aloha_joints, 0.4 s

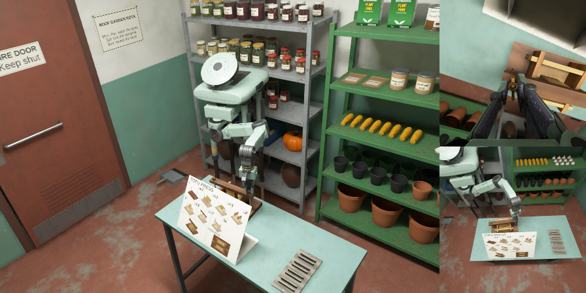R joints -85 110 85 76 72 99 -1, 637 413 969, 0 0 -100, 14 -99 0, 16. Torso joints 606. Base. Camera 1846 1038 2105, -71 -46 -53, -49 87 -10
[-1.486, 1.912, 1.492, 1.318, 1.255, 1.724, -0.014, 0.13, 0.606, 0.000, 0.000, 0.000]

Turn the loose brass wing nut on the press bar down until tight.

[-1.479, 1.857, 1.427, 1.318, 1.322, 1.775, 0.901, 0.00, 0.606, 0.000, 0.000, 0.000]
